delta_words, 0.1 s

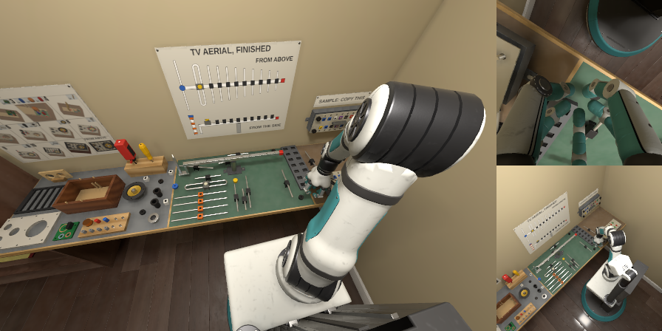R 306 683 423, 0 100 -1, -98 0 22, 27, tips 0 -23 146, 19 -6 145, 12 16 145, -12 16 145, -20 -6 145. Base. Camera 758, 0 77 64, 100 0 0

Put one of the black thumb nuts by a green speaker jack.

R left 14 down 6 near 3 ccw 3 open 5t500499500i503499501m502503501r498503501l496499501 B500500500
